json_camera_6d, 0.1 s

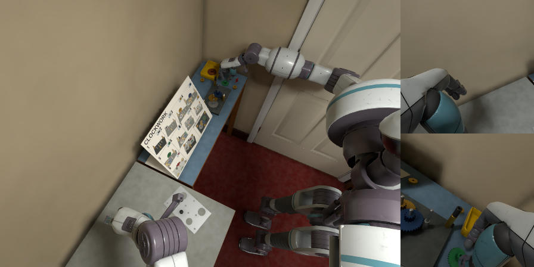R 158 -344 1388, -3 48 88, -90 -40 18, 6, tips 22 39 153, 24 76 154, 8 54 93. L -189 283 694, -2 48 88, 96 25 -12, 119, tips 21 14 152, 30 -130 154, 6 -130 154. Base. Camera 1897, 2 -48 -88
{"right": {"position": [0.158, -0.344, 1.388], "rotation": [-0.437, 0.781, -0.447, -0.899, -0.398, 0.183], "gripper": 0.006, "thumb": [0.022, 0.039, 0.153], "index": [0.024, 0.076, 0.154], "middle": [0.008, 0.054, 0.093]}, "left": {"position": [-0.189, 0.283, 0.694], "rotation": [0.279, -0.840, 0.465, 0.960, 0.254, -0.118], "gripper": 0.119, "thumb": [0.021, 0.014, 0.152], "index": [0.030, -0.130, 0.154], "middle": [0.006, -0.130, 0.154]}, "base": [0.000, 0.000, 0.000]}

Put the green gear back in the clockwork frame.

{"right": {"position": [0.159, -0.343, 1.390], "rotation": [-0.444, 0.781, -0.439, -0.896, -0.404, 0.186], "gripper": 0.006, "thumb": [0.022, 0.039, 0.153], "index": [0.024, 0.076, 0.154], "middle": [0.008, 0.054, 0.092]}, "left": {"position": [-0.189, 0.283, 0.694], "rotation": [0.279, -0.840, 0.465, 0.960, 0.254, -0.119], "gripper": 0.119, "thumb": [0.021, 0.013, 0.152], "index": [0.030, -0.130, 0.154], "middle": [0.006, -0.130, 0.154]}, "base": [0.000, 0.000, 0.000]}
